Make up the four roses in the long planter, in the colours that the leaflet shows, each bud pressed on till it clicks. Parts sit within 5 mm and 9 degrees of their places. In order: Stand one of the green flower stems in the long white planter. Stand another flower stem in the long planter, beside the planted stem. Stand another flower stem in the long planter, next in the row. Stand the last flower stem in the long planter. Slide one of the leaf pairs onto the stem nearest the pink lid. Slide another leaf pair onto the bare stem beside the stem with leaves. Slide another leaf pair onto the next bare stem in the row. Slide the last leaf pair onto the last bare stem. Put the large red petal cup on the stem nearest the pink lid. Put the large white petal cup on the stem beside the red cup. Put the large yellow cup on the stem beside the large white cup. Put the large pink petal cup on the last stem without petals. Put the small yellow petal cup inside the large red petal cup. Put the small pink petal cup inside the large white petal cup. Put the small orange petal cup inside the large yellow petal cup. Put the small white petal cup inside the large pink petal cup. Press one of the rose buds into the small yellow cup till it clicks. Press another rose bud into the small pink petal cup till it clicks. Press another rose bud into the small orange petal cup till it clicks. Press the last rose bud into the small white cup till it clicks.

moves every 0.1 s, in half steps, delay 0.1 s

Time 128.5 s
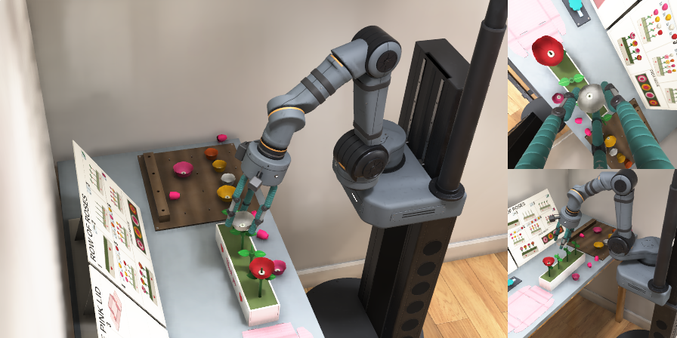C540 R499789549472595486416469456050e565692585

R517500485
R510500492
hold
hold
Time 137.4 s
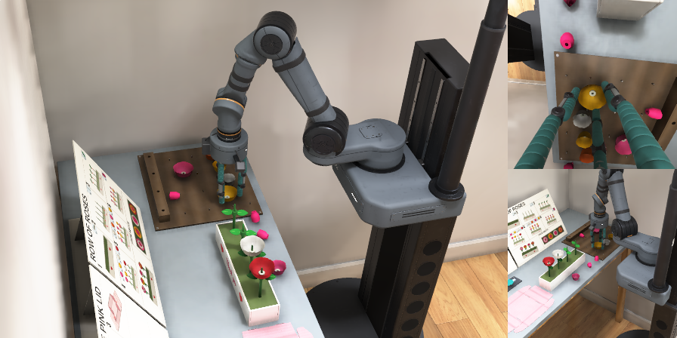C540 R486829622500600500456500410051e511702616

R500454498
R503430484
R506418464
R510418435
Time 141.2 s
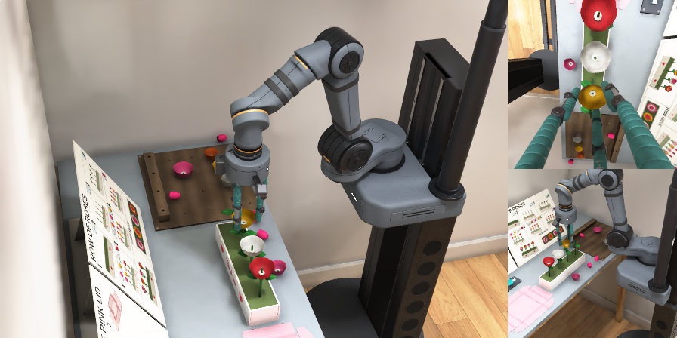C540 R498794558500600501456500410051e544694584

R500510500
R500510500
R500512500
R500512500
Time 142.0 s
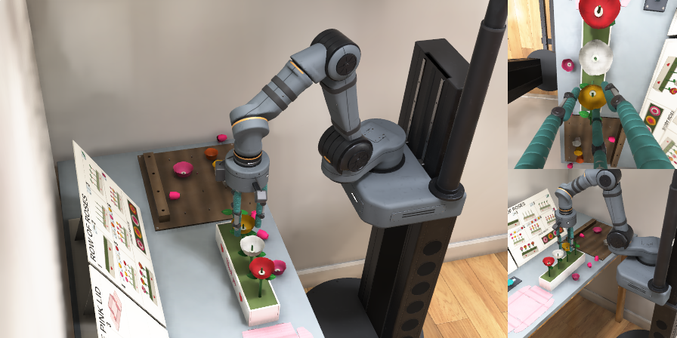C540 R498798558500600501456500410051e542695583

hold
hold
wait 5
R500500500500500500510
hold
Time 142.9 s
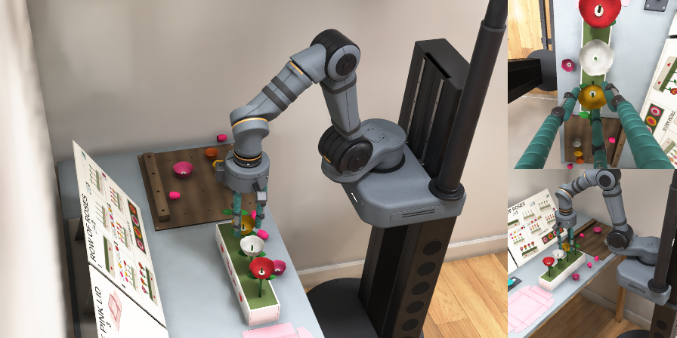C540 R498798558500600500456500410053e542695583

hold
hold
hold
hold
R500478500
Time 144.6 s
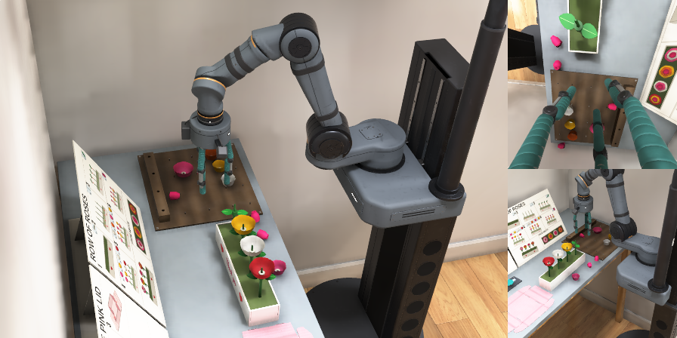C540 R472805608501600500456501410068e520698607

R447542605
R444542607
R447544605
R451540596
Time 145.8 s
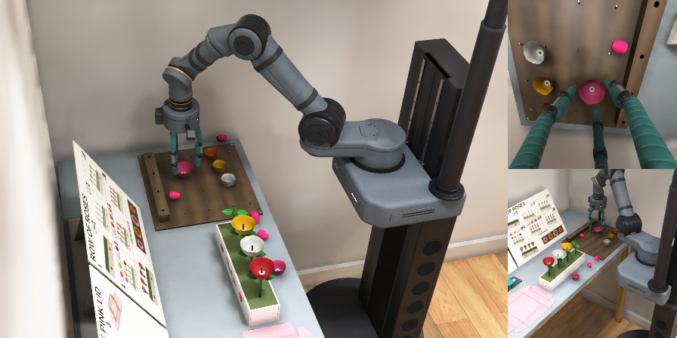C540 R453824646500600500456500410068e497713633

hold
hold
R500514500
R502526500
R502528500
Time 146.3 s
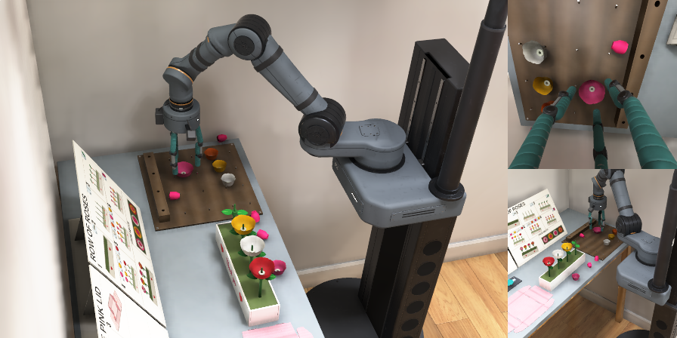C540 R453826646500600500456500410068e496715633

R500520500
hold
R500502500
hold
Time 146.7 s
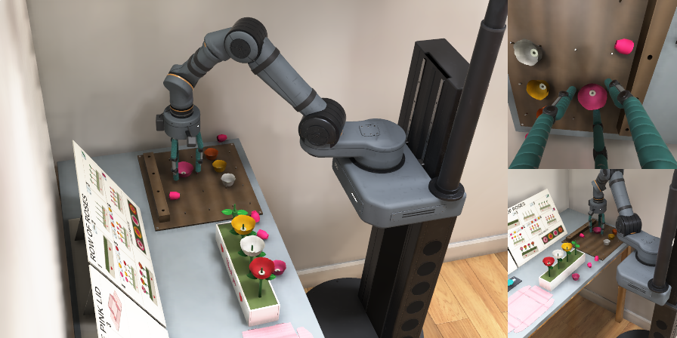C540 R453829646500600500456500410068e495716633

R500500500500500500480
hold
hold
hold
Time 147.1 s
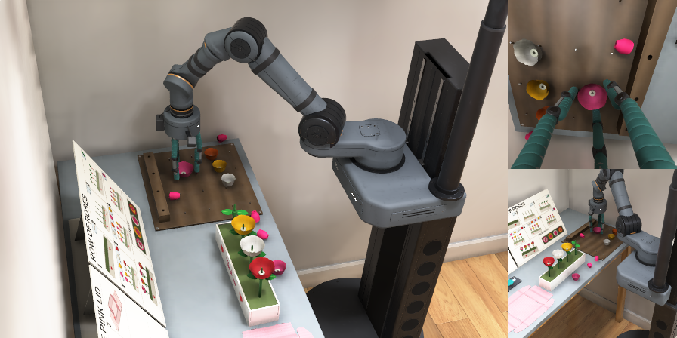C540 R453829646500600500456500410054e495716633

hold
hold
R500500500500500500494
hold
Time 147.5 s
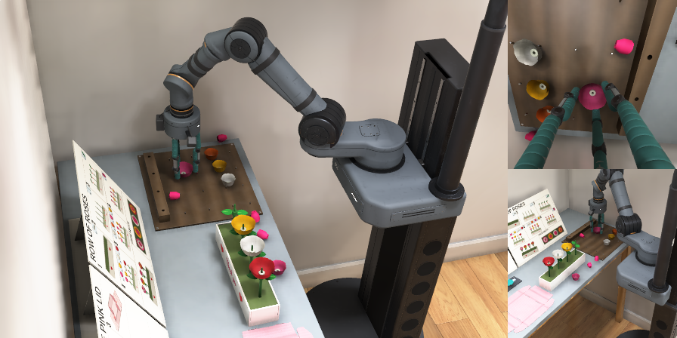C540 R453829646500600500456500410052e495716633

hold
hold
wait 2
R503480495
R510460484
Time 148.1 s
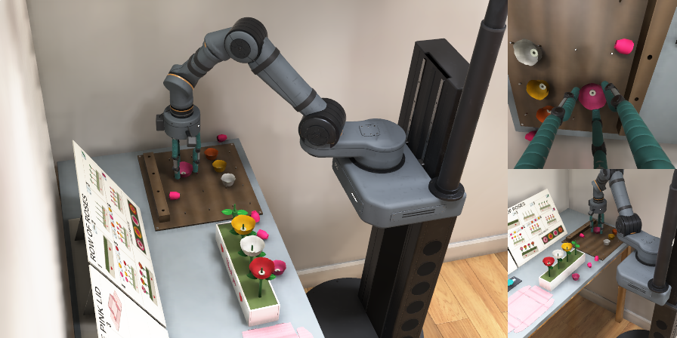C540 R453828646500600500456500410052e495715633

R526450455
R543450425
R552448409
R556446404
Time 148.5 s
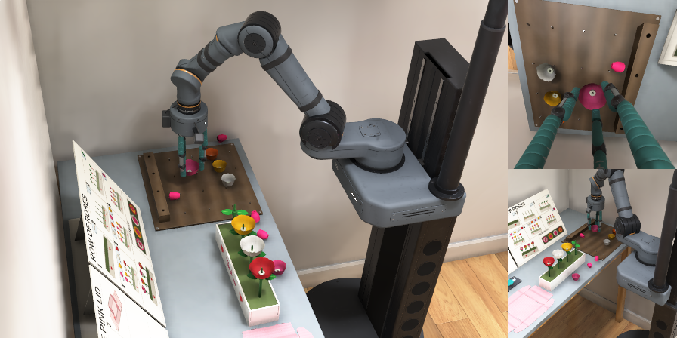C540 R461817632499600501456500410052e506705622

R558446404
R558448404
R556448404
R556446402
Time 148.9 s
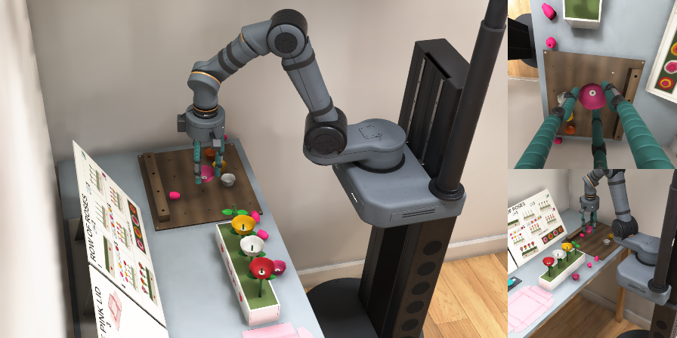C540 R473805612499600500456500410052e522697609

R556446402
R555448406
R550452413
R543458423
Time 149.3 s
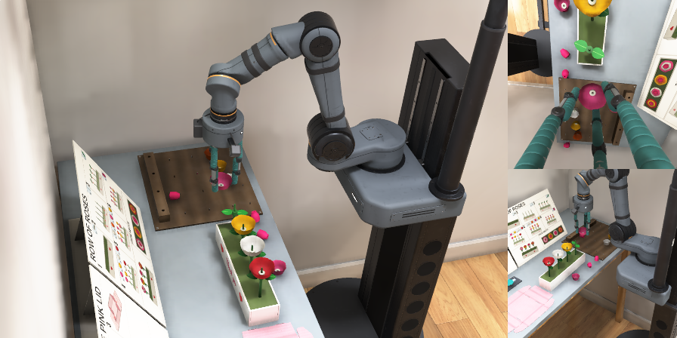C540 R485794592499600500456500410052e537694600

R534468440
R523478458
R516486475
R510492484
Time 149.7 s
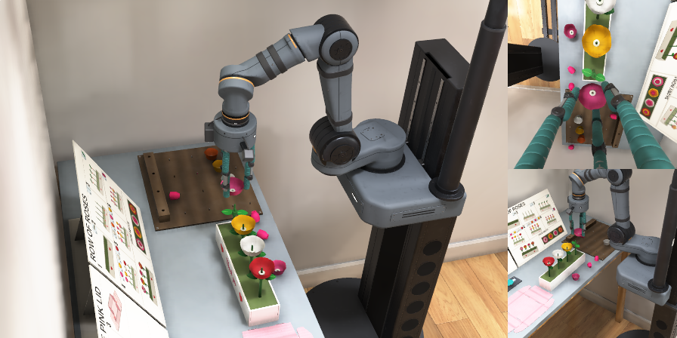C540 R491788582500600500456500410052e543693597

R504496491
R501498496500502500500
hold
hold
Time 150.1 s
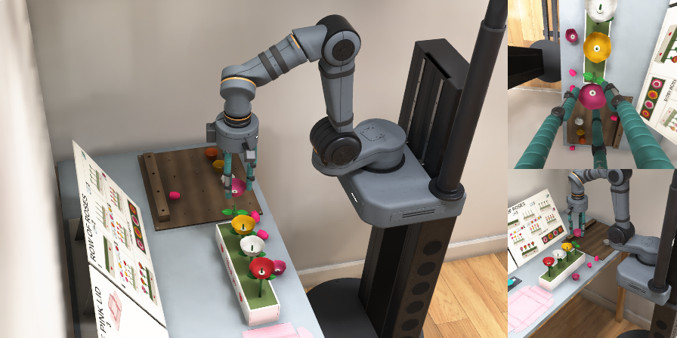C540 R492788581500600500456500410052e544693596

hold
R500502500
R499504496
R500504492
R501504488
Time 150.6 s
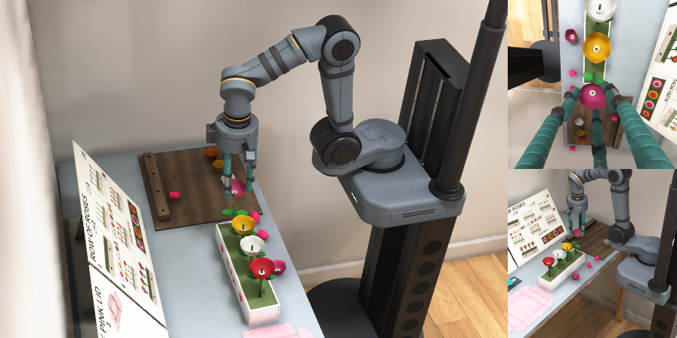C540 R492789580500600500456500410051e543693596

R501506488
R500506490
R502506492
R502506492
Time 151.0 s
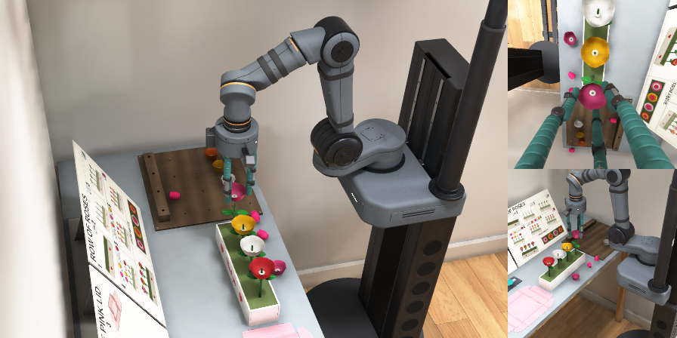C540 R492790578500600500456500410051e543693595

R502506492
R499508494
R499510496
R500510498
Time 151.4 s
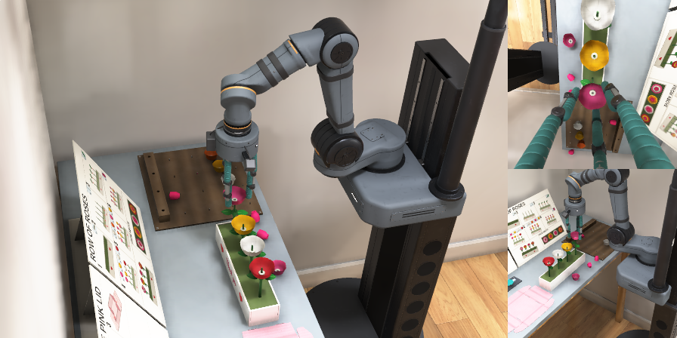C540 R492792576500600500456500410051e542693594

R502510498
R502510500
R500510500
R498510500
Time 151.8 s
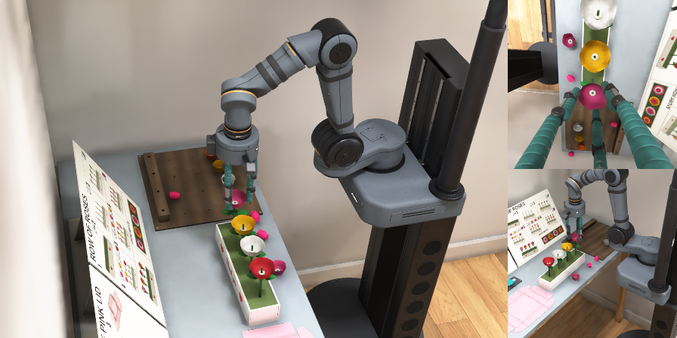C540 R492794576500600500456500410051e541693593

R500512500
R500512500
R500510500
R500510500
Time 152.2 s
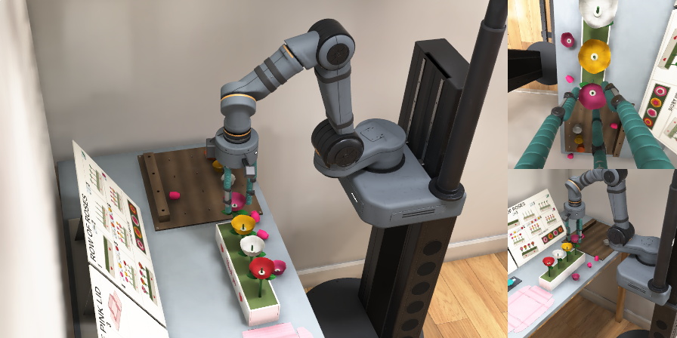C540 R492796576500600500455500410051e540694593

R500510500
R500510500
R500508500
hold
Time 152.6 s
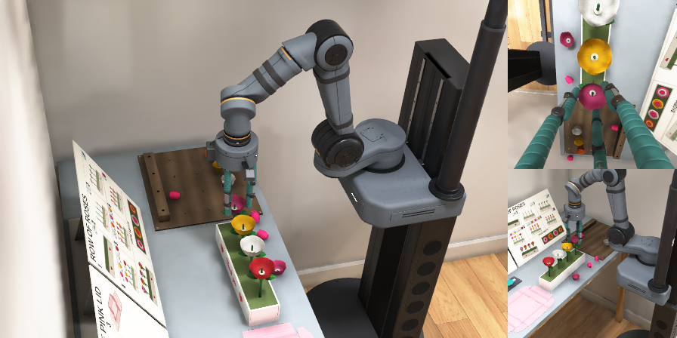C540 R492798576500600500456500410051e539694592

hold
hold
R500500500500500500510
hold
hold
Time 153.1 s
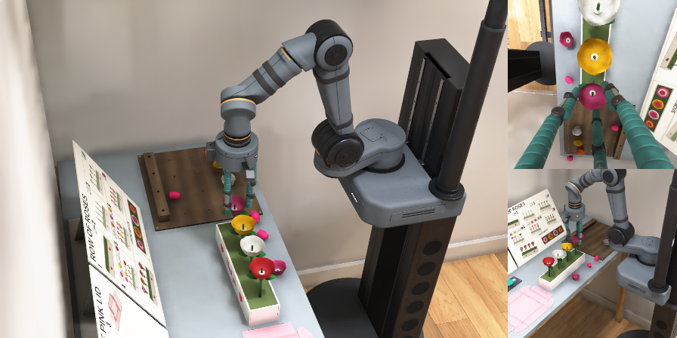C540 R492798576500600500456500410054e539694592

hold
hold
hold
hold
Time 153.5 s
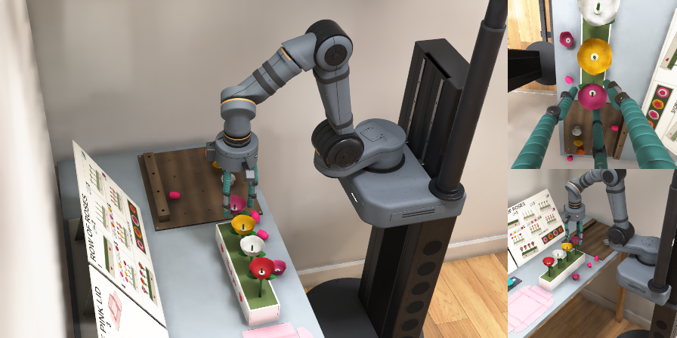C540 R492798576500600500456500410062e539694592

hold
R500480500
R499458504500498500500
R497448524500496500500
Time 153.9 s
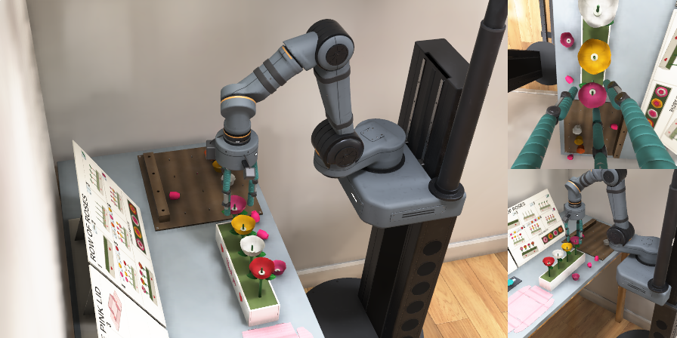C540 R492794576500600500456500410062e541693593

R491454549500492500489
R485490579500488498500
R483530599500484498500
R483550609500484498500
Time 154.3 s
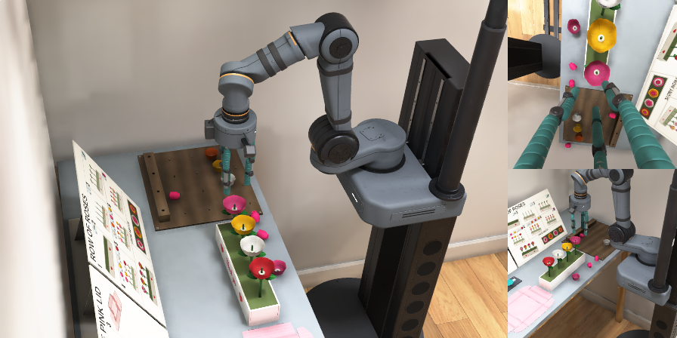C540 R489793594500600500465500406051e541693601

R483552609500484500500
R483552609500482500500
R483550609500482500500
R483550609502484500500
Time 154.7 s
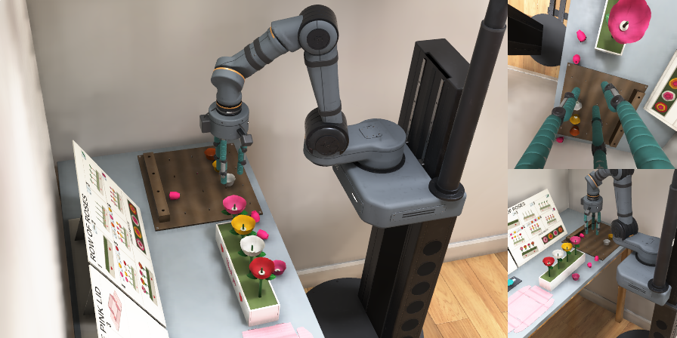C540 R485803615501600499476500403051e531694612

R483550607502484500500
R481550606502484502500
R481548604500484502500
R483544597500484500500
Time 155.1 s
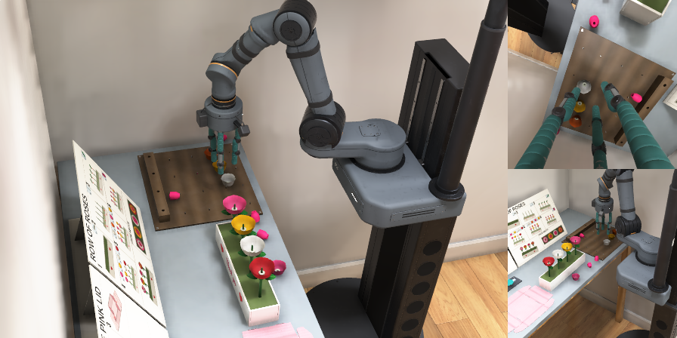C540 R481814638501600499488500401051e520698627

R486538583502486502500
R490532557502492502500
R494526536502496500500
R496522518502498500500
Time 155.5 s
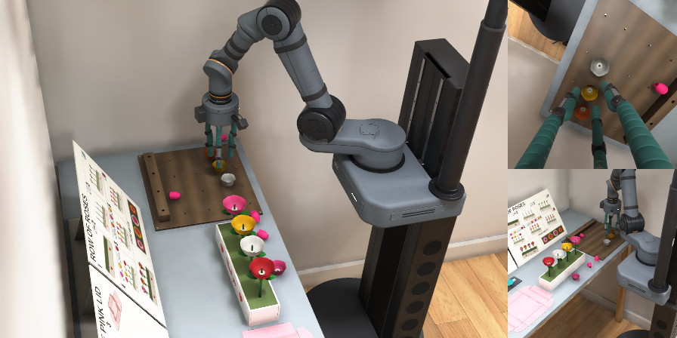C540 R479822652501600500496500400051e512702637

R496516507
R500508500
hold
hold
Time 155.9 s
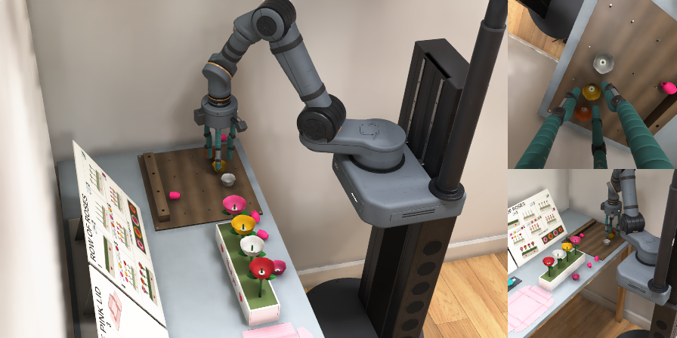C540 R479824652501600500496500400051e511703638

R500500500
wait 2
R500512502
R502522502
R502524502
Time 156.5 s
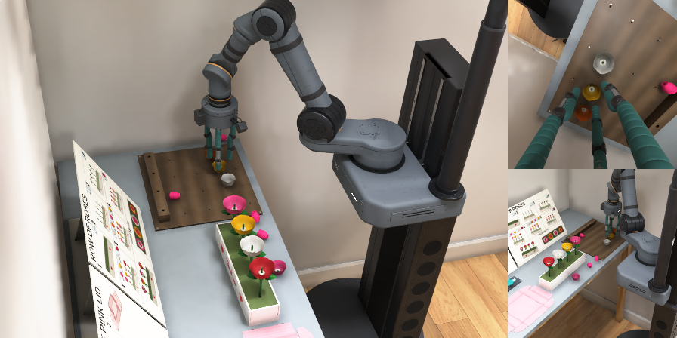C540 R479825653501600500496500400051e509704639

R500518500500498502500
hold
R500502500500500500500
hold
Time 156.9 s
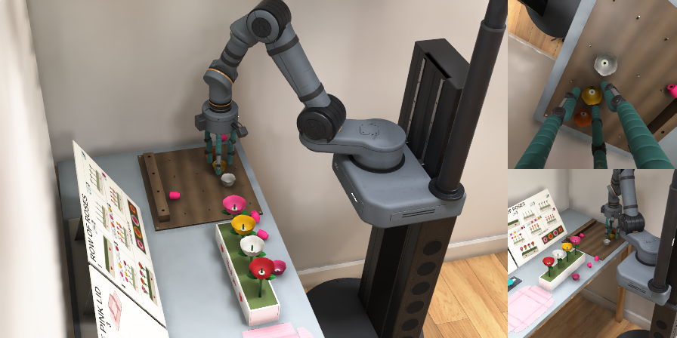C540 R479828653500600500497500400051e508705640

R500500500500500500482
hold
hold
hold
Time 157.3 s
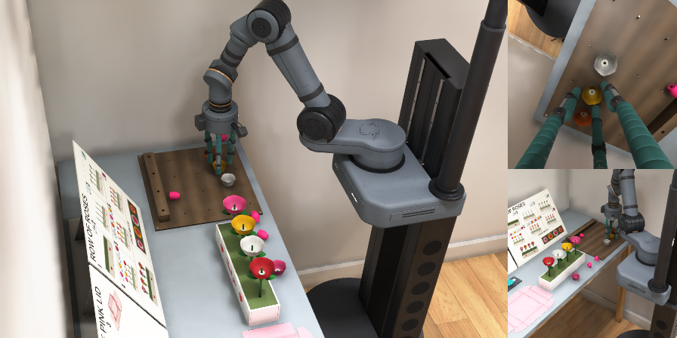C540 R479828653500600500496500400039e508705640

hold
hold
hold
R500500500500500500494
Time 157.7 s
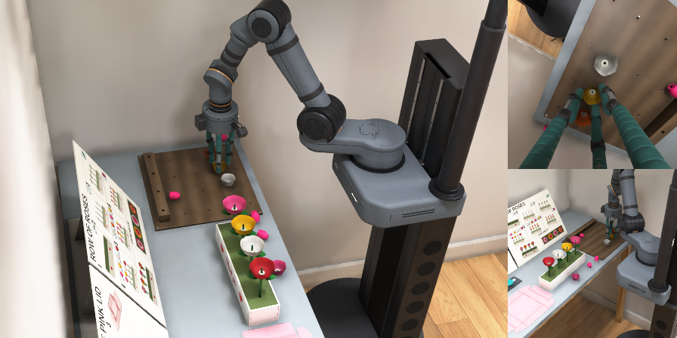C540 R479828653500600500496500400037e508705640

hold
hold
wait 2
R500478500
R500454500
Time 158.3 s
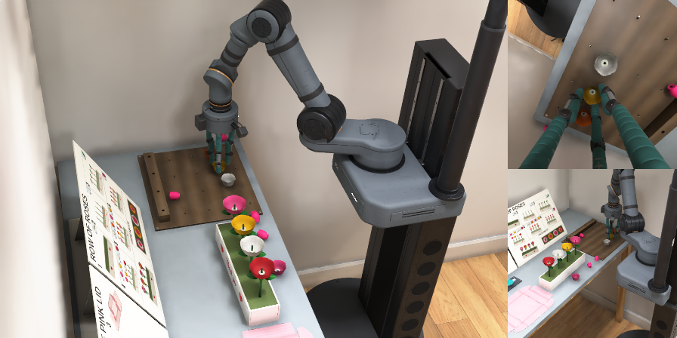C540 R479828653500600500496500400036e509704639

R500428500
R500412498
R502406492
R504408480500500498500
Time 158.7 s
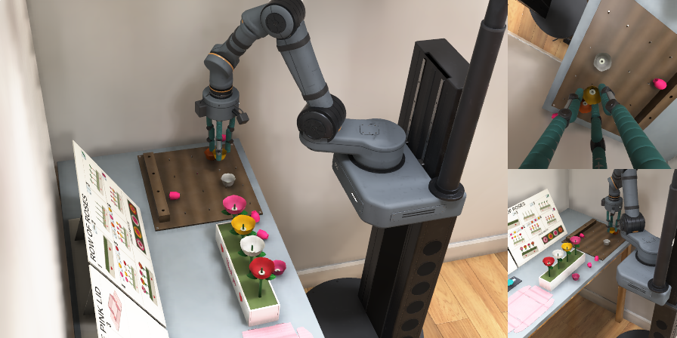C540 R479812652499600500496500400036e521697634

R508412461
R513422439
R519440414
R523458394
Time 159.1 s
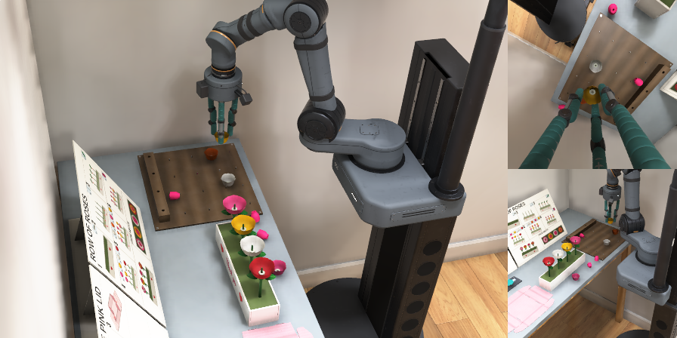C540 R481794643499600500497500400036e533693624

R523474382
R524484378
R527490377
R527492377e531498443
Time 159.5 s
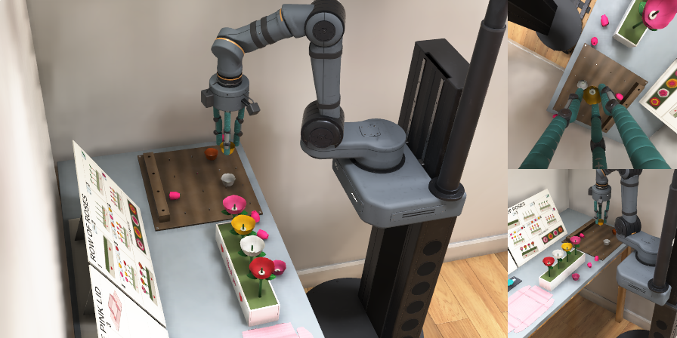C540 R487788617500600501497501400036e542692612

R526492379
R526490379
R526490379
R526490381
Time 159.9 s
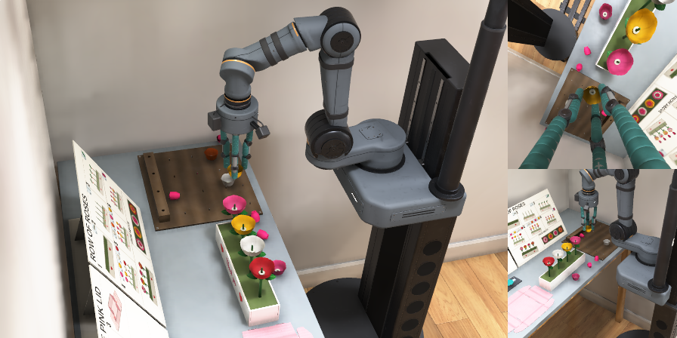C540 R493786591500600501497501400036e547692601

R526492379
R524492378
R524490378498500502500
R526490379
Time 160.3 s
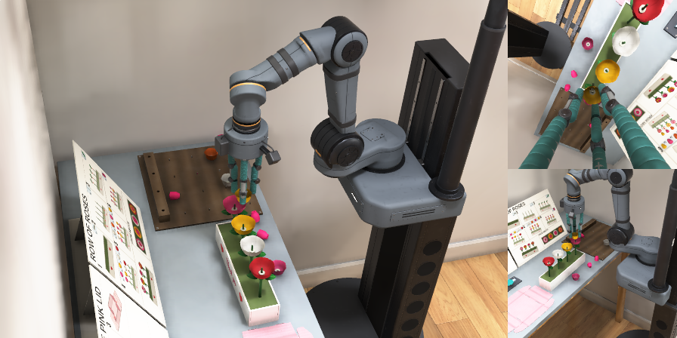C540 R498784565501600501497501400036e547693590

R526490379
R526492381
R524494391
R521498404
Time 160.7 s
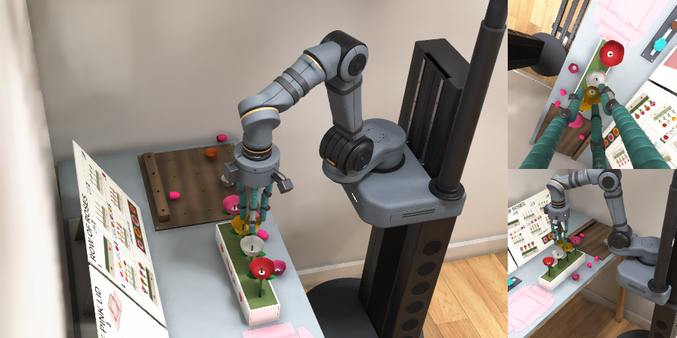C540 R505782536500600501497501400036e545695576

R512512433
R506526464
R501526486
R498520498
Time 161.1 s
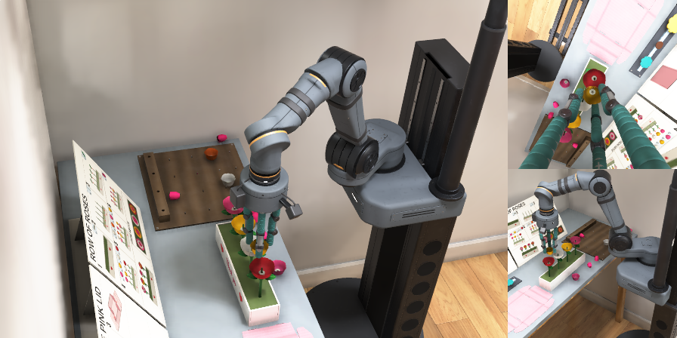C540 R507786527500600501497501400036e544697569

hold
hold
R500500502
hold
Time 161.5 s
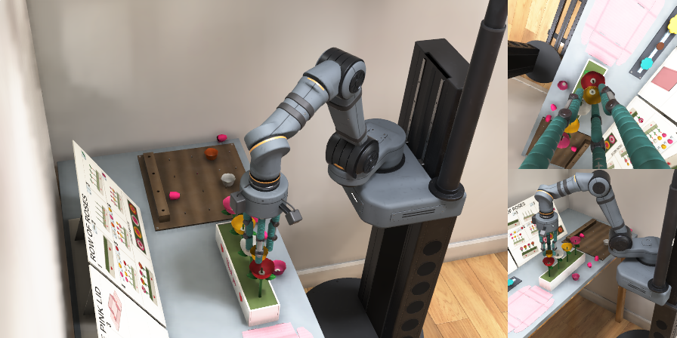C540 R507788527500600500497500400036e544697569

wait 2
R500502498
R503504495
R506504493
R506506493
